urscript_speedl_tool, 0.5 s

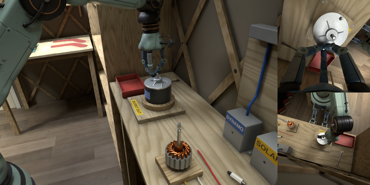R 36 314 726, 3 100 -9, -96 0 -26, 6, tips 0 -12 147, 11 4 147, -8 5 147. Base. Camera 442, -3 48 88, 100 6 0

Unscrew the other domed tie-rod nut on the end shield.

speedl(in_tool([0.001, 0.000, -0.011, 0.00, 0.00, 2.09]), a=5)
rq_move(229)
set_thumb([0.000, -0.007, 0.000])
set_index([0.009, 0.007, 0.001])
set_middle([-0.013, 0.007, 0.001])
set_base([0.000, 0.000, 0.000])
